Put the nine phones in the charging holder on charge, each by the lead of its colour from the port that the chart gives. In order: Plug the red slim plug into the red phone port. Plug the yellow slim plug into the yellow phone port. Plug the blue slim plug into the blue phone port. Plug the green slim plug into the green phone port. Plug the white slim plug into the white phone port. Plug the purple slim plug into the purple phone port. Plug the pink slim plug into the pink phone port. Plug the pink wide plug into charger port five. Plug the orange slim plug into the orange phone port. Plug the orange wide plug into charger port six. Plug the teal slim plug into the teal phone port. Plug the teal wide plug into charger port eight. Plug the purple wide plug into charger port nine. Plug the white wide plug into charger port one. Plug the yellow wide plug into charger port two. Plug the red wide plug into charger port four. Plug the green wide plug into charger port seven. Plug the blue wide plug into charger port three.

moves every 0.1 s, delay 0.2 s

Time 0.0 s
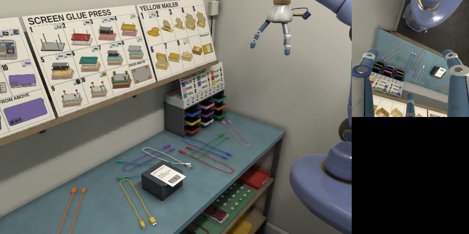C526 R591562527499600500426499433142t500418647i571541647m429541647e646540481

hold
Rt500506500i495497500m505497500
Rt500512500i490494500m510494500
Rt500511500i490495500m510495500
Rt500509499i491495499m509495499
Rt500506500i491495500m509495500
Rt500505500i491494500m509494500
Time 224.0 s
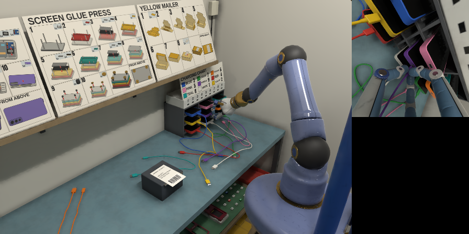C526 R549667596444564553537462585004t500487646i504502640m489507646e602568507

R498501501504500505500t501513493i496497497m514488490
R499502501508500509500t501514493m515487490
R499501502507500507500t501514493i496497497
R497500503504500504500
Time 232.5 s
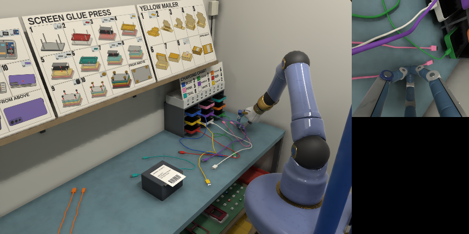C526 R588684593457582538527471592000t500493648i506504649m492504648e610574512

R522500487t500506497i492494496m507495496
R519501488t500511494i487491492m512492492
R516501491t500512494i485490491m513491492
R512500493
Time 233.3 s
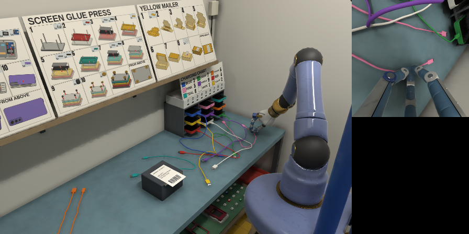C526 R601684585457582538527471592000t500495649i506504649m494505649e618571509

R500500500i509505498m491505499
hold
Rt500495501
hold
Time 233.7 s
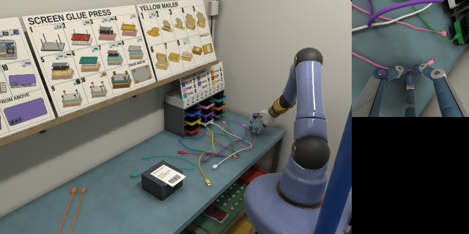C526 R601684585457582538527472592016t500485646i514508646m486508646e618571509

R500499500t500496501
R500493500t500496501
R500486500t500496501
R500480499t500500501
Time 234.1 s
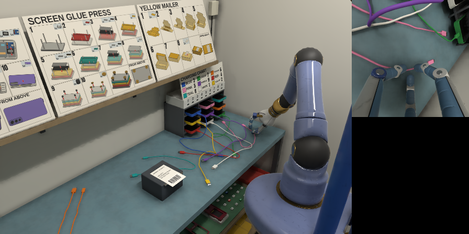C526 R601683585457582538527472592021t500481646i515509646m485509647e617570508

R500479500t500502500
R499487500
R499495500
R500499500
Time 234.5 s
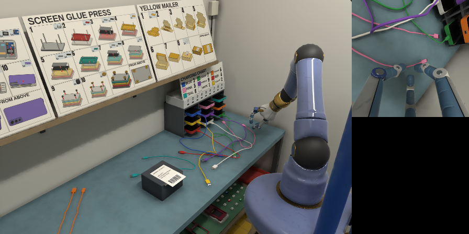C526 R601675585457582538527472592020t500482647i515509646m484509647e615566504

hold
hold
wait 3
R497500505497503496500
R494500511493506492500
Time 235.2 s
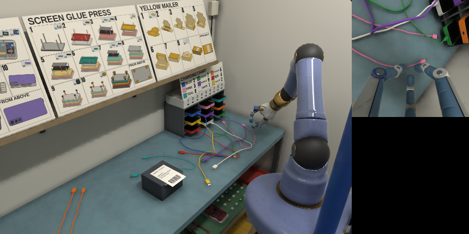C526 R601675585457582538527472592020t500482647i515509646m484509647e615566504

R490501518488508488500
R489501523484510485500
R487500526482512484500
R488499526482512484500
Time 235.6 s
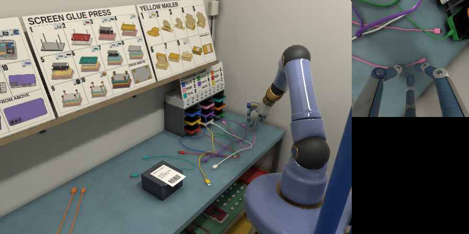C526 R598676592474593526533483593020t500482647i515509646m484509647e600571509

R490500523484510485500
R491500519486509488500
R493500514489507492500
R496501510493505494500
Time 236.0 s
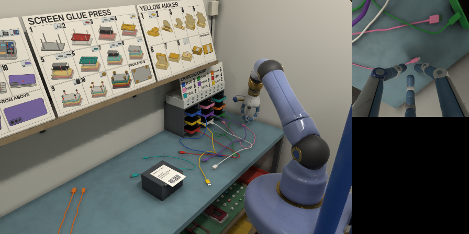C526 R594676601497600504546498589020t500482647i515509646m484509647e587590521

R498501505496502497500
hold
hold
hold
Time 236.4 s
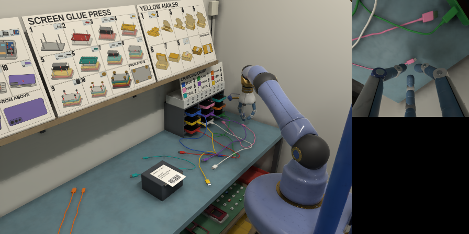C526 R593676604502600497549502587020t500482647i515509646m484509647e588599525

R500500500
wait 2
R498510500500503500500
R497519499500505500500
R498518499
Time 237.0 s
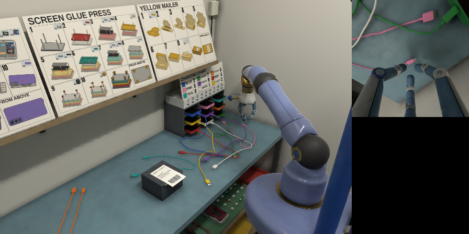C526 R592678604502600497551502586020t500482647i515509646m484509647e588600526

R500513499
R500510500
R500508500
hold
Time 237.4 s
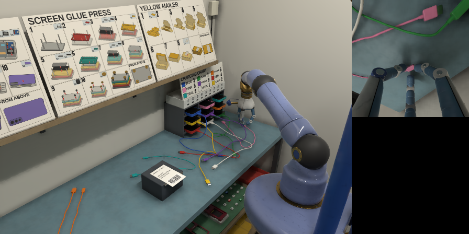C526 R592684603502600497553502585020t500482647i515509646m484509647e587602526

Ri501500501
hold
hold
Ri501500502
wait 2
Rt500505500i502501501m504497500
hold
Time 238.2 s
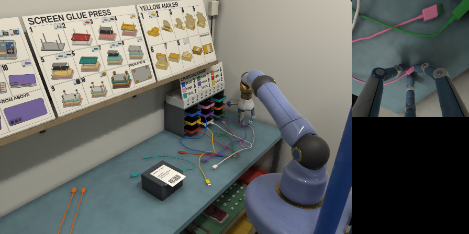C526 R592685604501600497553501585020t500482647i515509646m484509647e587602526

Rt500505500m504497500
Rt500502499i499499500m502499499
Rt500504497i495496498m505497497
hold
R501502499503500502500t500505498i495496498m505497497
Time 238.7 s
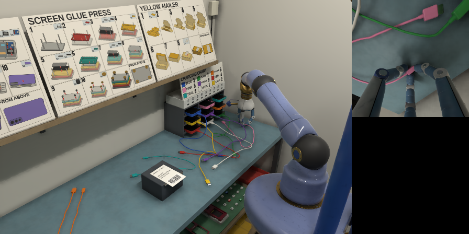C526 R592685603501600497553502585016t500485647i515509646m488507647e587602526

R501501498510498506500
R500499496513492508500
R500498496512483508500i497499500m504498499
R500499498509479506500t500503499i499500501m503497499
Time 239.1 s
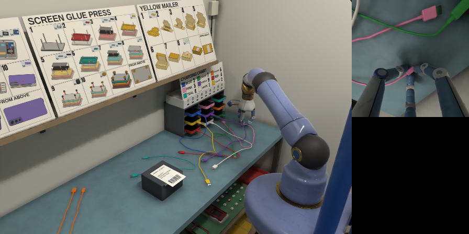C526 R592685603496600507551496586012t500486646i513507645m488507646e587592522

R500499499504480503500i498499500m504496498
R499499499501485501500t500504498i498499499m505495497
R500500500500493500500i497499498
R501499500t500503499i499500499m503496498
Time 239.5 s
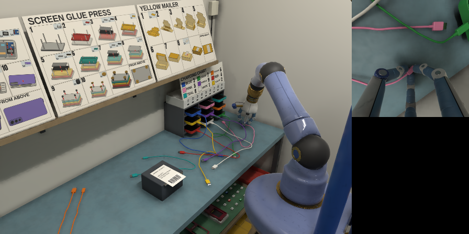C526 R591685603485598514523489597012t500486646i512507646m488508646e592587520

hold
Rm503495498
R500500500502500502500m502496498
R501500499505500506500e507491496
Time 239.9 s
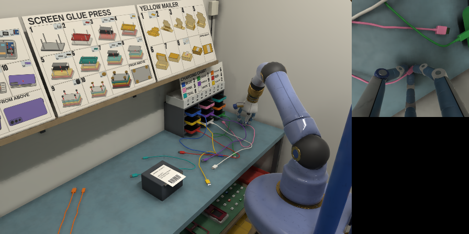C526 R592684603485598514521489597012t500486647i512507645m488508646e593587521

R501500498509500512500t500502499i500501501m501497499
R501500497513499516500i501501501
R503501497516499518500i501500500m501498499
R503501497517500519500
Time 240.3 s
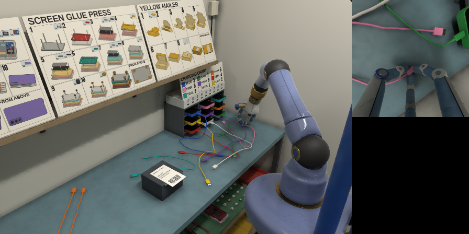C526 R592684602470592527523480595013t500486647i513508646m487507647e601581518

R503502497516500520500t500501500
R502502497516499520500
R503502498516500518500
R503502499514500516500m502498499
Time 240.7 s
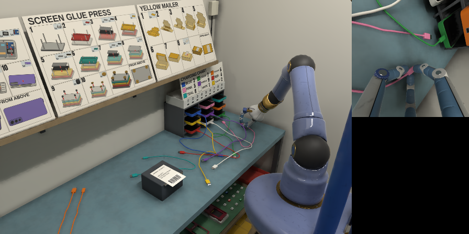C526 R592685602449574545530466589013t500487646i513508646m487508647e626581515

R502501499512500513500
R501501500509500510500
R501500500506500507500
hold
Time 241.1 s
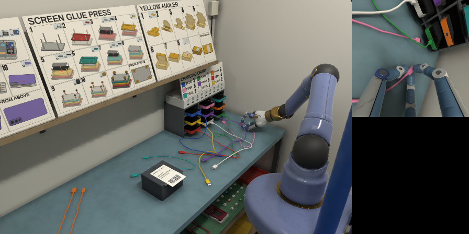C526 R593685601437552557538457582014t500486647i513508645m487508647e643590513

hold
hold
Rt500502499i499499500m504496498
Rt500504498i496498499m506495497
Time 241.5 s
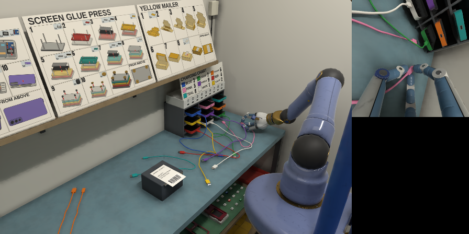C526 R593685601434547559540456580014t500486647i513508645m487508647e645591513

R500497500i496497498m506494497
R500493500t500505498i496498498m506494497
R500488499
R500486500
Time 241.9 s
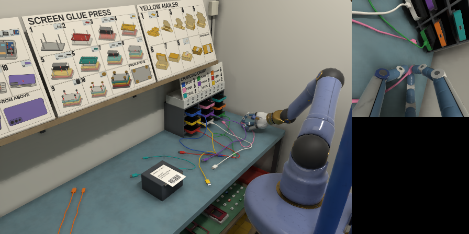C526 R593683601434547559540456580009t500487647i509505644m489508646e645590513

R500490500
hold
hold
hold
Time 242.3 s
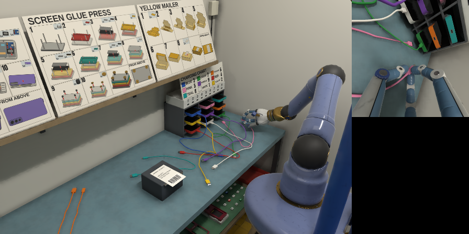C526 R593679601434547559540456580009t500487647i508505643m489508646e644587511

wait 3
R501489500498500499500
R503476499497500497500
R504463497495500494500
R504454498494499493500
R505450498494499493500t500506497i499499499m506493496
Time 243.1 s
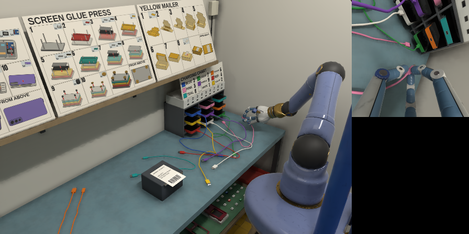C526 R594672601436551558539457581009t500487647i508505643m489508646e638578508

R505450498494500494500t500507496i497498498m507492495
R504449498495500495500t500508496i496498498m509491494
R503449498497500496500t500509496i496497498m510490494
R503449497498500498500t500510495i496497498m511489493
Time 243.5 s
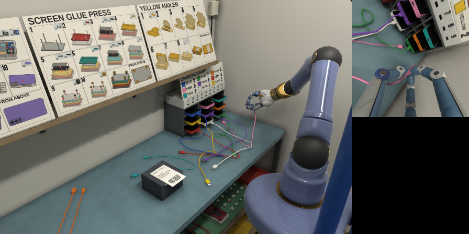C526 R596650600441561553535460585007t500487646i507504642m489508646e627564499

R502449497t500511495m512489492
R502450498i497499499
R501450497i498500499m511488492
R501449497
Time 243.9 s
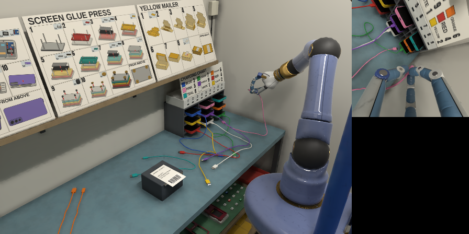C526 R598628599443564551534461586004t500488646i504502641m489508646e621557490

R501450497
R500450497501500501500
R499450497
R500450497501500502500m510487492
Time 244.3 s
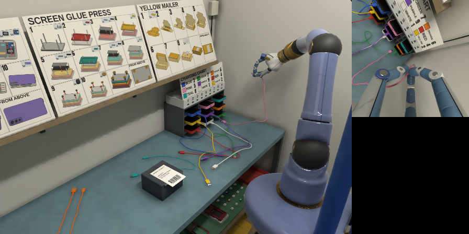C526 R598605597443564551534461586004t500488646i504503641m489508646e618553485

R500452497502500502500
R500456497502500502500
R499461498
R499468499501499502500
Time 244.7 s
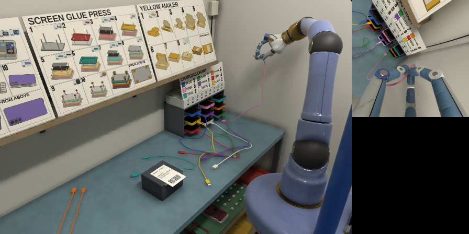C526 R598583596442561553535460585004t500488646i504503641m489507646e617552483

R499474499i499501500m510486492
R500480499501500501500t500509495i501502501m508488493
R500486499t500507497i503503503m506489495
R500493499501500501500t500507496
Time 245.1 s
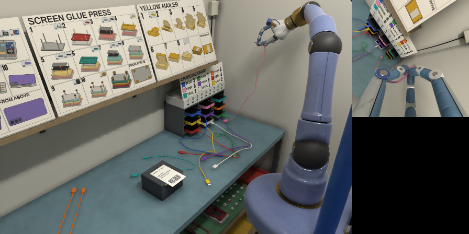C526 R598570595440560553535460585004t500488646i504503641m489507646e617553484

R500498500t500508496m508489494
Rt500507497i502501501m506492496
Rt500505497i503501500m505494496
Rt500506497i501499500
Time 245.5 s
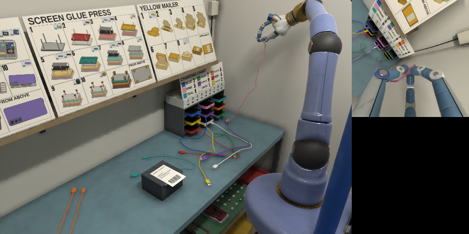C526 R597567595440559554536459584007t500487647i507505644m489507646e617553484

hold
Ri500499500
hold
hold
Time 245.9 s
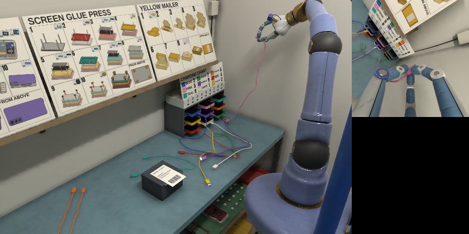C526 R597567595440559554536459584009t500487646i508505644m488507646e617553484

hold
hold
hold
hold
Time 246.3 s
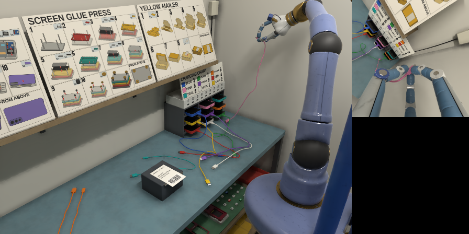C526 R597567595440559554536459584009t500487646i508505644m488507646e617553484

hold
hold
hold
hold
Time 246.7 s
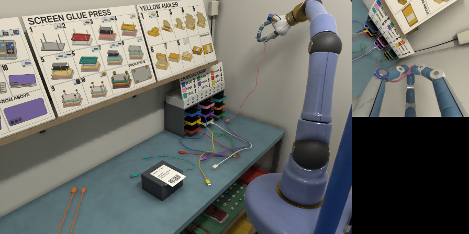C526 R597567595440559554536459584009t500487646i508505644m488507646e617553484

R501500500
R504500497499500499500
R508501493
R514502489499500498500
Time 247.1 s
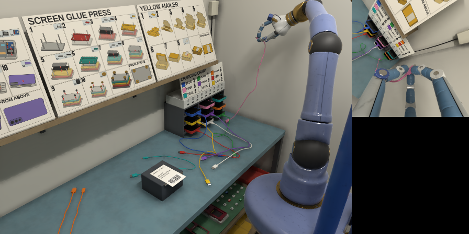C526 R598567595440559554536460584009t500487646i508505644m488507646e617553484

R518503486498500498500
R518503485498500498500i501501501m505493497
R518503485498500497500t500507497i500500499m506492496
R518503484497499497500t500508496i498499498m507491495
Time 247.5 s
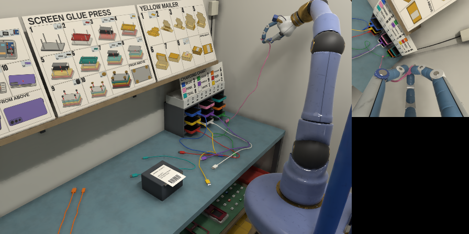C526 R604568589441562553535461585009t500487646i508505644m488507646e618551480

R519504485497500498500t500509496i496497497m509491494
R519504486497500498500t500508496i498498499m508492495
R518503485497500497500t500506497i501501501m506492496
R517503486498500497500t499507497i501501501m508490495
